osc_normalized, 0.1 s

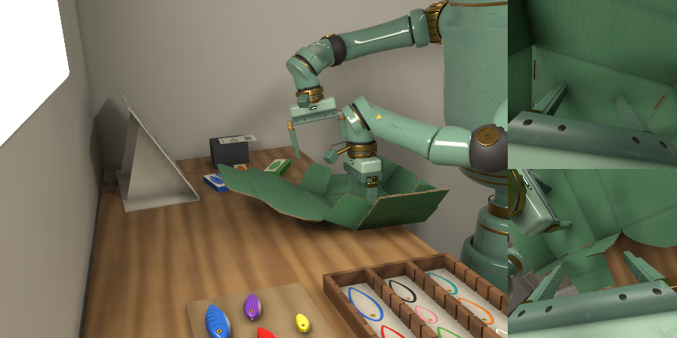R 478 -122 121, -12 13 -98, 94 -30 -15, 109. L 438 28 15, 0 0 -100, -3 -100 0, 89. Base. Camera 945 1111 466, -22 -93 -28, -97 25 -7

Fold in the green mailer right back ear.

[-0.013, 0.025, -0.008, -0.061, -0.011, 0.136, -0.98, 0.000, 0.000, 0.000, 0.000, 0.000, 0.000, -0.64, 0.000, 0.000, 0.000]
